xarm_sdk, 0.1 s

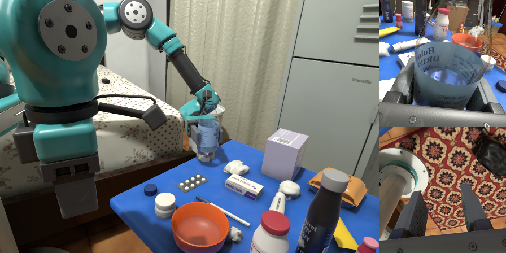R 481 -322 834, 0 0 -100, 37 -93 0, 46. L 710 25 750, 16 -99 -2, -99 -16 -1, 59. Camera 596 -570 1025, 9 92 -38, 100 -8 4
right.set_servo_cartesian([481.2, -322.2, 833.9, 179.9, -0.1, 21.8])
right.set_gripper_position(419)
left.set_servo_cartesian([709.9, 25.2, 749.8, -155.8, -88.5, -104.9])
left.set_gripper_position(532)

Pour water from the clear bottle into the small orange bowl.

right.set_servo_cartesian([481.1, -322.4, 833.9, 179.9, -0.1, 21.8])
left.set_servo_cartesian([711.0, 27.2, 749.6, -128.8, -89.8, -131.9])
left.set_gripper_position(516)
